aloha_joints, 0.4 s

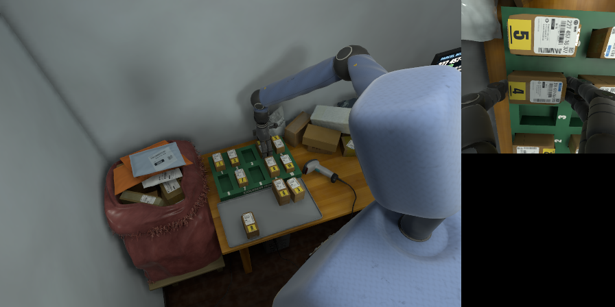R joints 86 27 -126 70 -53 8 -28, 886 -278 815, 0 -1 -100, -97 26 0, 103, tips 0 -65 177, 15 60 178, -15 61 178. Torso joints 876. Base. Camera 11 277 2034, 59 -24 -77, -50 -86 -11
[1.506, 0.466, -2.207, 1.221, -0.922, 0.145, -0.481, 0.68, 0.000, -0.065, 0.177, 0.015, 0.060, 0.178, -0.015, 0.061, 0.178, 0.876, 0.000, 0.000, 0.000]

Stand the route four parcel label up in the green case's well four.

[1.518, 0.473, -2.203, 1.238, -0.931, 0.143, -0.476, 0.69, 0.000, -0.065, 0.177, 0.015, 0.064, 0.178, -0.015, 0.063, 0.178, 0.876, 0.000, 0.000, 0.000]
